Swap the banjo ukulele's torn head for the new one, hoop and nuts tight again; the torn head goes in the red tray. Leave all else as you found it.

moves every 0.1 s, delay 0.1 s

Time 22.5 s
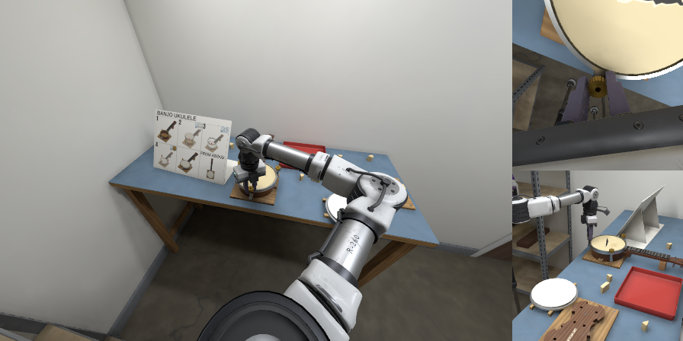C541 R496630367501600501591499542022e566573310

R498499498499500500500
R499499499
R500500500500505500500
R500500500500525500500
R500500500500547500500e500500500
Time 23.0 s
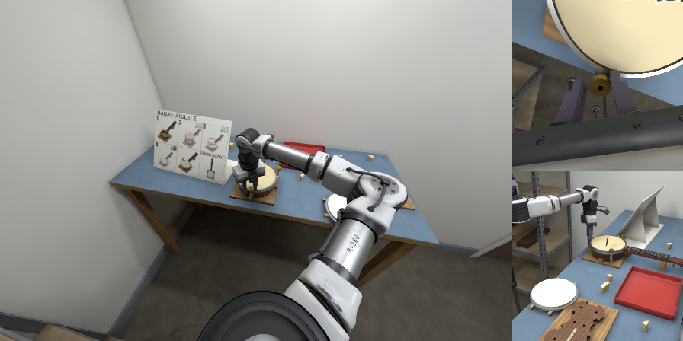C541 R496630367500600500593500537032e566573310

R500500500500558500500
R500500500500561500500
R500500500500561500500
R500500500500561500500
R500500500500561500500
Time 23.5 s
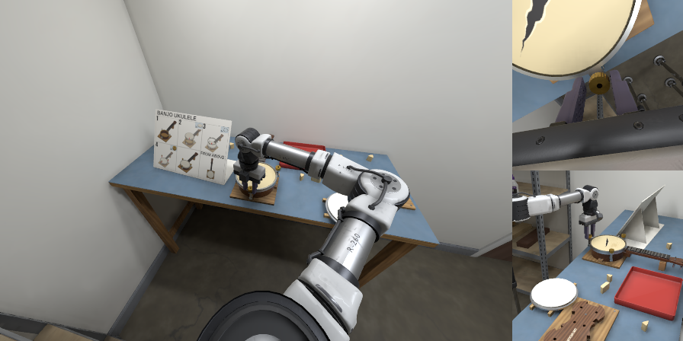C541 R496629367500600500579500439032e566571310

R500500500500562500500
R500500500500562500500e500498500
R500500500500561500500
R500500500500561500500
R501500500500561500500
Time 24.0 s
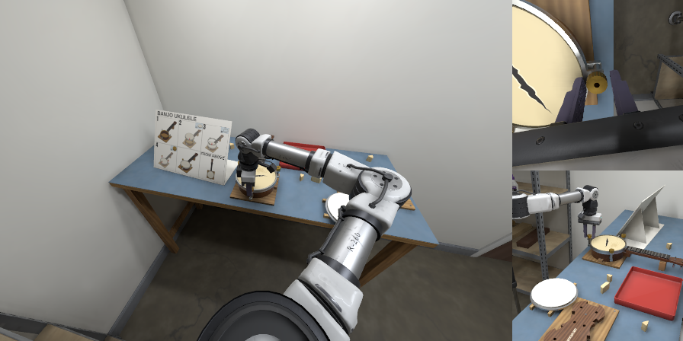C541 R496630367500600500483500402032e566569310

R500500500500562500500
R500500500500562500500
R500500500500561499500
R500500500500561500500
R500500500500561500500
